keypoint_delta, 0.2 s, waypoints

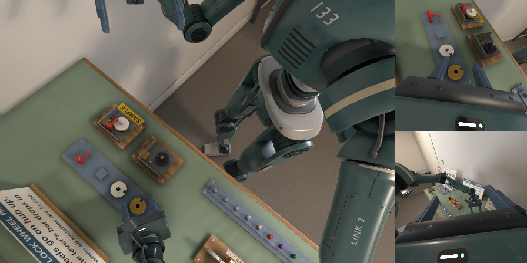R -49 308 320, 25 9 -96, -96 -9 -26, 110. L -72 681 77, -28 60 75, 94 0 35, 57. Base. Camera 745, 11 92 39, 99 -12 0

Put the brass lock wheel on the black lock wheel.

R500500500 L500508493493498501494497496 B500500500
